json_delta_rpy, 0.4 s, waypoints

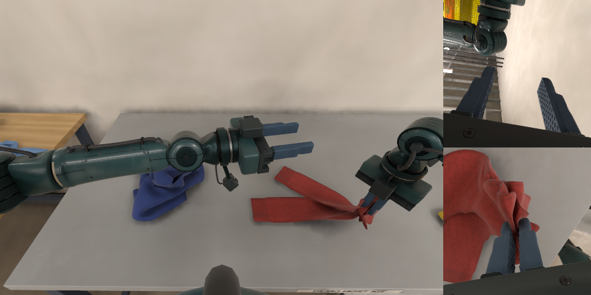R 399 -350 297, -1 0 -100, -82 -57 0, 7. L 426 -143 487, 17 -99 1, 99 17 0, 50. Base. Head 0 41. Camera 114 0 736, 75 0 -66, 0 -100 0

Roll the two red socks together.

{"right": {"position": {"x": 19.7, "y": 19.6, "z": 52.7}, "rotation": {"roll": 0.0, "pitch": -0.1, "yaw": -5.5}, "grip": 0.05}, "left": {"position": {"x": -0.2, "y": 0.0, "z": -0.1}}, "base": {"forward": 0.1, "left": 0.0, "turn_left": 0.0}}
